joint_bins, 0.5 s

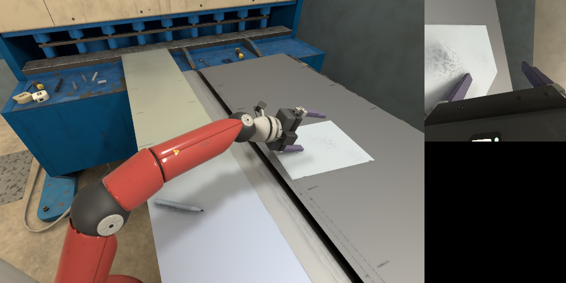R joints -30 26 -13 69 -53 26 -27, 778 182 89, 95 -9 -30, 30 -3 95, 109. Torso joints 180. Camera 354 -191 506, 24 70 -67, 94 -35 -2

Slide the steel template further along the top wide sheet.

125 122 129 125 132 139 131 167 128
